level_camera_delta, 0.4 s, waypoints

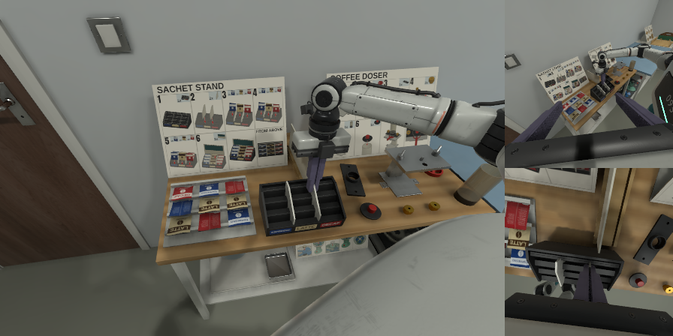R 168 481 421, 2 99 -14, 99 0 15, 3. L -211 108 94, 47 53 70, 85 -7 -52, 128. Base. Camera 570, 0 70 72, 100 0 0

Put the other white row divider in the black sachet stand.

R500502500500500500517 B500500500
